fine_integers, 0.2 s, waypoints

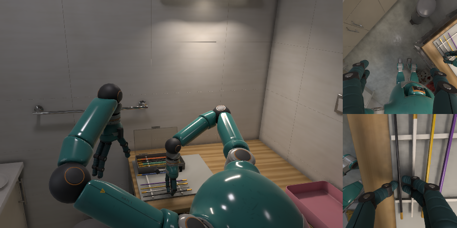R 392 -227 29, 0 1 -100, 71 -71 0, 8, tips 0 -13 146, 12 12 147, -12 12 147. L 422 123 339, 0 0 -100, 0 -100 0, 126, tips 0 75 145, 12 -74 147, -12 -74 147. Base. Camera -146 742 806, 46 -82 -33, -87 -50 2
39158,-22660,2886,-28975,-12040,-97,790,0,-1298,14551,1151,1209,14656,-1151,1195,14700,42214,12333,33885,-31389,19,-55,12610,0,7514,14544,1152,-7405,14655,-1151,-7405,14655,0,0,0

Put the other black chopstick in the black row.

39152,-22646,2883,-28971,-12036,-95,249,0,-898,14551,1152,809,14656,-1152,695,14700,42232,12302,33872,-31390,19,-57,12610,0,7514,14544,1151,-7405,14655,-1151,-7405,14655,-17,8,-1
